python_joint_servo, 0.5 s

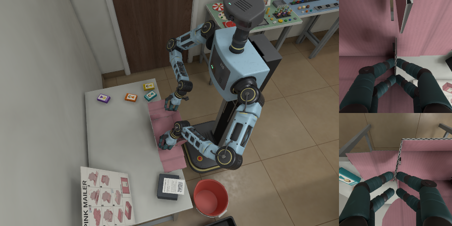R joints 44 35 -91 122 15 -88 1, 368 -67 890, 47 -1 -88, 1 100 0, 4, tips 19 -11 129, 19 9 128, -19 9 128, -19 -10 128. L joints 54 50 -94 112 24 -62 -10, 467 170 869, 51 -2 -86, 3 100 0, 0, tips 18 6 130, 19 -6 131, -19 -4 129, -19 5 130. Torso joints 801. Base. Camera 542 646 2016, -13 -51 -85, -97 26 -1
right.servo_j([0.770, 0.604, -1.586, 2.137, 0.268, -1.537, 0.011])
right.gripper.move(0.004)
right.move_thumb(0.019, -0.011, 0.129)
right.move_index(0.019, 0.009, 0.128)
right.move_middle(-0.019, 0.009, 0.128)
right.move_ring(-0.019, -0.010, 0.128)
left.servo_j([0.944, 0.876, -1.634, 1.954, 0.411, -1.079, -0.177])
left.gripper.move(0.000)
left.move_thumb(0.018, 0.006, 0.130)
left.move_index(0.019, -0.006, 0.131)
left.move_middle(-0.019, -0.004, 0.129)
left.move_ring(-0.019, 0.005, 0.130)
torso.move(0.801)
base.move(0.000, 0.000, 0.000)

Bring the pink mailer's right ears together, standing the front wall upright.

right.servo_j([0.768, 0.601, -1.588, 2.128, 0.264, -1.528, 0.011])
right.gripper.move(0.014)
right.move_thumb(0.019, -0.015, 0.132)
right.move_index(0.019, 0.014, 0.131)
right.move_middle(-0.019, 0.009, 0.131)
right.move_ring(-0.019, -0.010, 0.131)
left.servo_j([0.942, 0.865, -1.638, 1.932, 0.422, -1.072, -0.185])
left.move_thumb(0.019, -0.020, 0.114)
left.move_index(0.017, 0.035, 0.094)
left.move_middle(-0.019, 0.033, 0.098)
left.move_ring(-0.019, -0.032, 0.098)
